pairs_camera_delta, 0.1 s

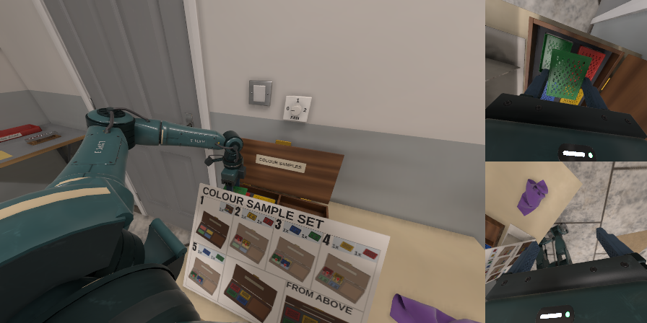R 502 175 -23, 0 84 55, 50 48 -72, 110. L -34 113 632, 0 84 55, 29 -53 80, 64. Base. Head 40 33. Camera 549, 0 -84 -55

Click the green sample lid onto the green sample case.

R: position x=+0 y=+0 z=+0 rotation rx=-0.1 ry=+0.0 rz=+0.0 | L: position x=-31 y=+26 z=+12 rotation rx=+0.0 ry=+3.4 rz=+2.2 grip=-8 | base forward=+0 left=+0 turn_left=+0.0 | head pan=-0.1 tilt=+0.0
